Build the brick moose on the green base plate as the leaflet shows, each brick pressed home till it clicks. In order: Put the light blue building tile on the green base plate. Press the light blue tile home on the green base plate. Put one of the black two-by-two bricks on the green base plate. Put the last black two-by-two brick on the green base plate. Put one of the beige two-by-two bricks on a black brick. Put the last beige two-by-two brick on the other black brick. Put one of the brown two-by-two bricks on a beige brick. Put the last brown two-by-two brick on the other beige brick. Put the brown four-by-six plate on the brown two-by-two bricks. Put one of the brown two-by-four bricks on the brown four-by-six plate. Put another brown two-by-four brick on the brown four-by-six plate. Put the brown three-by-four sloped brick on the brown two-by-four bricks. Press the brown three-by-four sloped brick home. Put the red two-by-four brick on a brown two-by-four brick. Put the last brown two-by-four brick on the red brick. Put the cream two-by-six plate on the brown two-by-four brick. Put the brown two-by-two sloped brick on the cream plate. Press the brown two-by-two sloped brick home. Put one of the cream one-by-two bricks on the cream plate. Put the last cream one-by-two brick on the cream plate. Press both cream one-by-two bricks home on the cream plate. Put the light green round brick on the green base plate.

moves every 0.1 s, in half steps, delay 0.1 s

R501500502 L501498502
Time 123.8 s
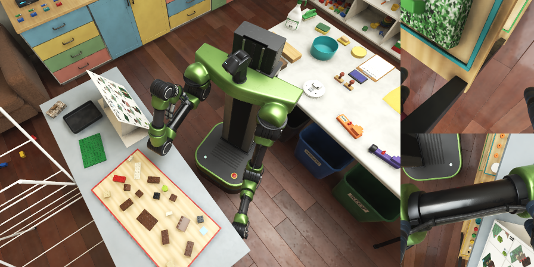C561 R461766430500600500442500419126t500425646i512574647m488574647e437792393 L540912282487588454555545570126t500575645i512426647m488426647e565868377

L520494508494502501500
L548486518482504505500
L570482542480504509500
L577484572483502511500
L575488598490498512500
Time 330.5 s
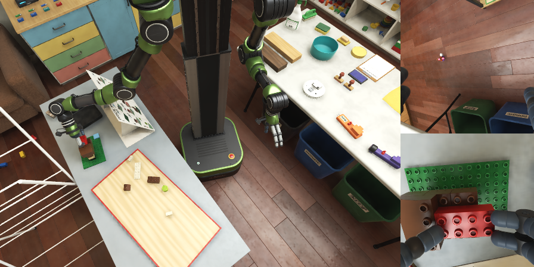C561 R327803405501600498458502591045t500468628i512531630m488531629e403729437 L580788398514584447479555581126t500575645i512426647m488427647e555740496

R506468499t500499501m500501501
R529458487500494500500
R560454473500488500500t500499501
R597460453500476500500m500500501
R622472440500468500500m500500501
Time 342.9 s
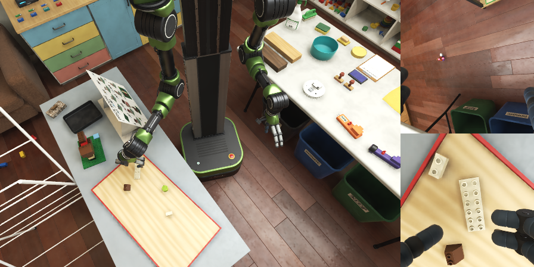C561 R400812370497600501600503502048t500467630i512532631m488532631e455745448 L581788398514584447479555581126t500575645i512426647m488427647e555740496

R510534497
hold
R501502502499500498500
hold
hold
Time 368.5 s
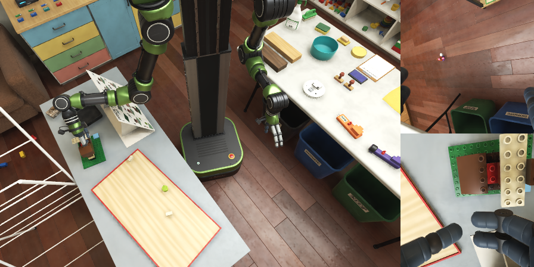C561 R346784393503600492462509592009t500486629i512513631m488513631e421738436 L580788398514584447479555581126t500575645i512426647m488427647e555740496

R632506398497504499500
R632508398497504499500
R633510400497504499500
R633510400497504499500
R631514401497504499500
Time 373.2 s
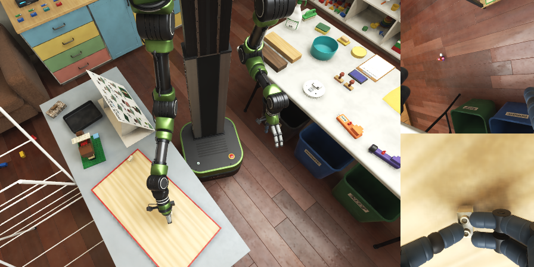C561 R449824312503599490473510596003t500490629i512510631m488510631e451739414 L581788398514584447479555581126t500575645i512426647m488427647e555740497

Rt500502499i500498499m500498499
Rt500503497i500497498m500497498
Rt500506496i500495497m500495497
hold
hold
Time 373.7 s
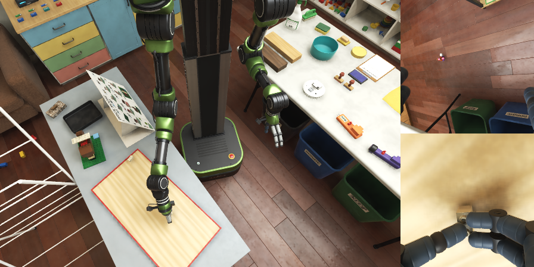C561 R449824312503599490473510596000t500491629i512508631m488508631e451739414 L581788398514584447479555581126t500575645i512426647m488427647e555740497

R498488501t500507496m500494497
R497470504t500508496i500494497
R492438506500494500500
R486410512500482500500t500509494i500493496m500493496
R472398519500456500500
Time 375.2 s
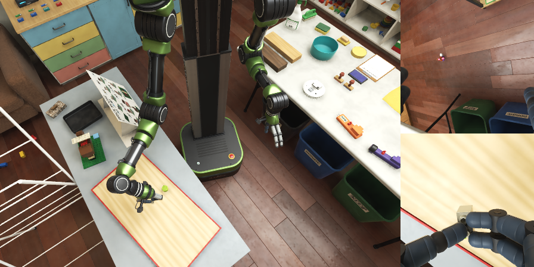C561 R432794321509600497400509497000t500491630i512507631m488508631e439734404 L580788398514584447479555581126t500575645i512426647m488427647e555740497

R444492446471408527500
R444498441468410533500
R447498447470410534500
R451496463476408535500
R455494474483406536500
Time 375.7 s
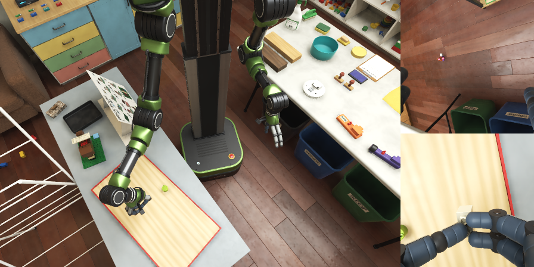C561 R419793310496598479425484436000t500491630i512508631m488508631e436726392 L580788398514584447479555581126t500575645i512426647m488427647e555740497

R459492488490404537500
R463490499496404536500
R466488513504404534500
R470486525512404532500
R473482539521406532500
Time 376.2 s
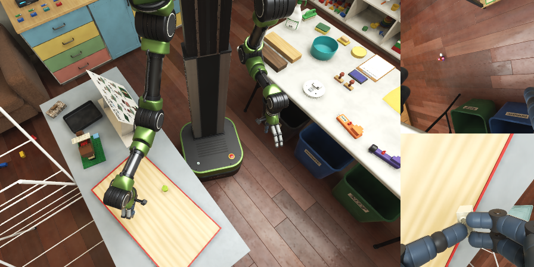C561 R411792308491595469483468407000t500491630i512507631m488508631e438726391 L580788398514584447479555581126t500575645i512426647m488427647e554740497

R476480553529406530500
R480478569536408526500
R484474585543410520500
R492474608548412513500
R499476625550414505500
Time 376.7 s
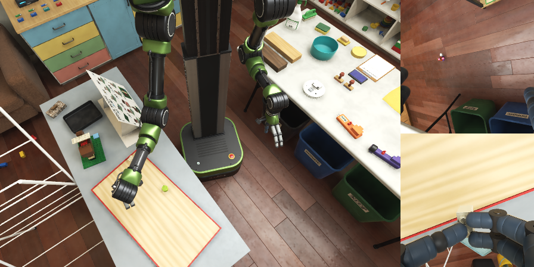C561 R406787321490598486557494418000t500491630i512507631m488508631e442731397 L580788398514584447479555581126t500575645i512426647m488427647e555740497

R496482616542410503500
R484488590528406501500
R472496562514402501500
R464500544505400502500
R463506533501406502500
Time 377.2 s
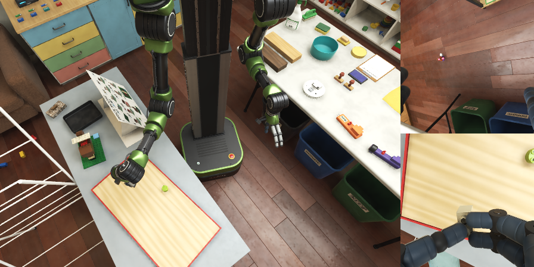C561 R402784341491600502596510473000t500491630i512507631m488508631e446740416 L581788398514584447479555581126t500575645i512426647m488427647e555740497

R463510529499416503500
R467518524499438503500
R475524520498458501500
R484520513t500513491i500490495m500490495
Rt500511493i500492496m500492496
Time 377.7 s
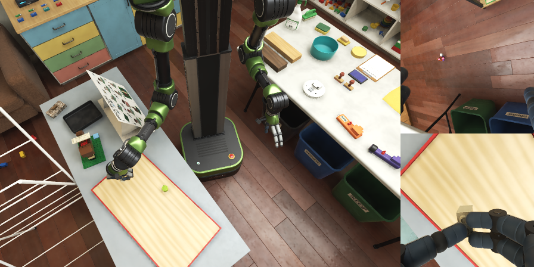C561 R395788346490599498597510523000t500491630i512507631m488508631e449744431 L581788398514584447479555581126t500575645i512426647m488427647e555740496

hold
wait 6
R502498504
hold
hold
hold
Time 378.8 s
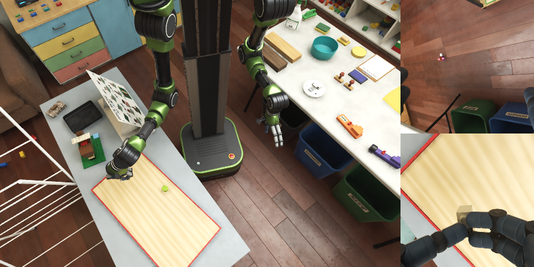C561 R395789346490599497596510524000t500491630i512508631m488508631e449744432 L581788398514584447479555581126t500575645i512426647m488427647e555740496

B499500500
B494497503
R499498503 B483492507
B471486513
R494498510500500500500 B460481517
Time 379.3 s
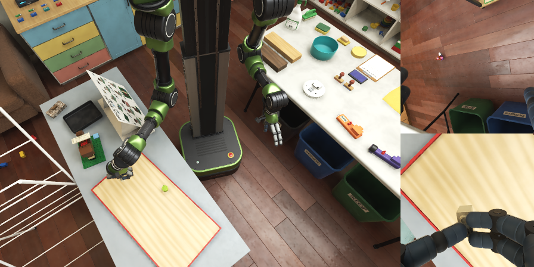C561 R395789348490599497596511526000t500491630i512508631m488508631e447744434 L580788402514584448477554581126t500575645i512426647m488427647e552740500

B451476521
B444473524
B440471526
B440471526
B443472525
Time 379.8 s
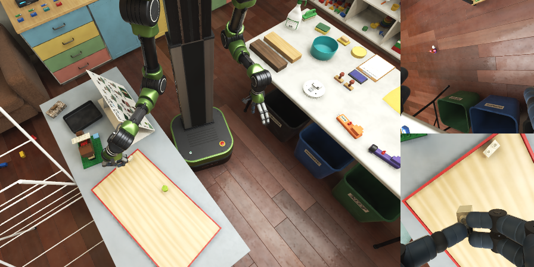C561 R386789364490599496594511533000t500491630i512508631m488508631e433744452 L565788433519584448471555578126t500575645i512426647m488427647e533740526

B448475523
B455479520
B465483516
B476488511
B489494505
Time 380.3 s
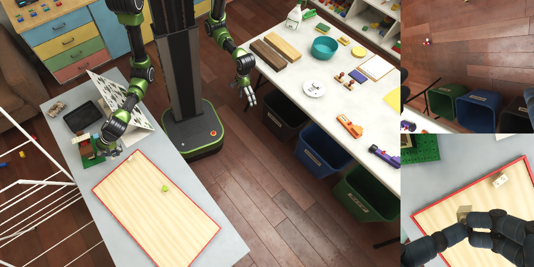C561 R377789377491599495591510540000t500491630i512508631m488508631e418744469 L552787459523583450466555576126t500575645i512426647m488427647e512740549

hold
hold
hold
hold
hold
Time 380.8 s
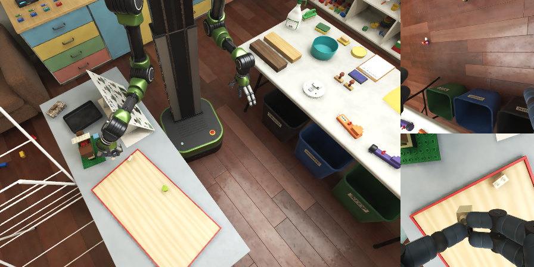C561 R378789376490599496591511541000t500491630i512508631m488508631e416744470 L552788458523584450465555576126t500575645i512426647m488427647e509740552

R469472519
R442450526
R402442541
R376452552
R355468563
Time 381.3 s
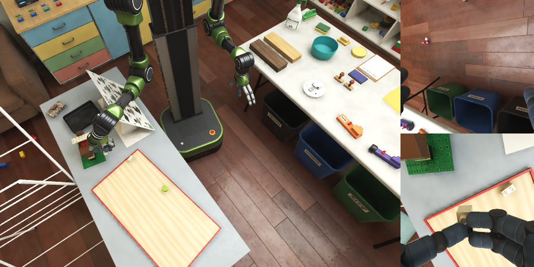C561 R370783380491599496591510540000t500491630i512508631m488508631e415744471 L551788459523584450465555576126t500575645i512426647m488427647e509740552

R346480568500498500500
R344492569t500512491i500491495m500491495
R345504566t500513490i500490494m500490494
R358516562t500514489i500489493m500489493
R375526555
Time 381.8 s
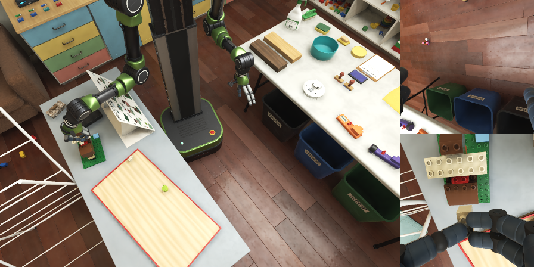C561 R335780394492600496591509541000t500491630i512508631m488508631e409743471 L551788459523584450465555576126t500575645i512426647m488427647e509740552

R409536542
R442538526
R473534514
R490524507t500513490i500490494m500490494
R499516503t500511493i500492496m500492496
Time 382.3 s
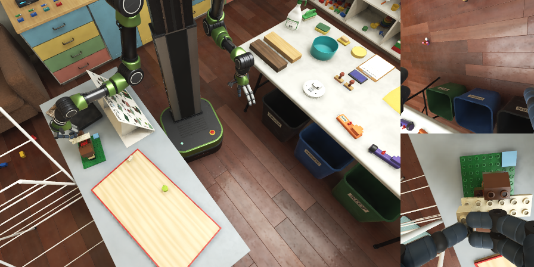C561 R319787401491600496591510541000t500491630i512508631m488508631e402742469 L551788459523584450465555576126t500575645i512426647m488427647e509740552

R501512502
R501508502498500501500t500511492
R501506502
hold
hold
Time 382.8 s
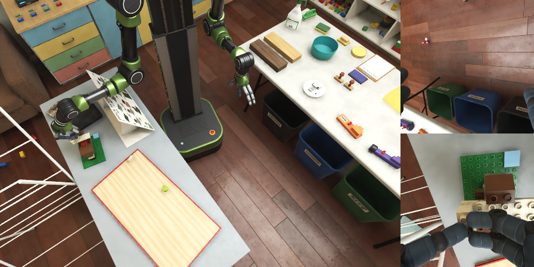C561 R318789401491599495590510541000t500491630i512508631m488508631e403742470 L551788459523584450465555576126t500575645i512426647m488427647e509740552

hold
hold
hold
R503498501
hold
hold
R503498501
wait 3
R499500503500502500500
R499500503500504500500
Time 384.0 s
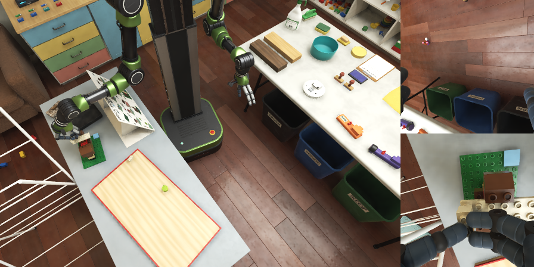C561 R319790401491599495590510541000t500491630i512508631m488508631e403742470 L551788459523584450465555576126t500575645i512426647m488427647e509740552

hold
R499498503
hold
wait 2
R503502501
R503508501502500499500
